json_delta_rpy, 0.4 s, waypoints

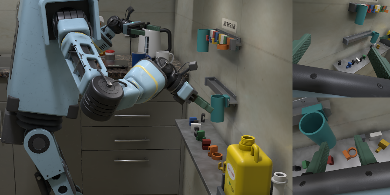R 455 -374 181, 79 -18 -59, -22 -98 0, 49. L 456 264 370, 59 -80 -7, -80 -59 -9, 110. Base. Camera -166 -1626 572, 30 92 -25, 95 -30 2

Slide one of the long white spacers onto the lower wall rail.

{"right": {"position": {"x": 11.6, "y": -114.9, "z": -117.2}, "rotation": {"roll": -0.1, "pitch": -0.5, "yaw": -0.5}}, "left": {"position": {"x": 0.4, "y": 0.1, "z": -0.1}}}
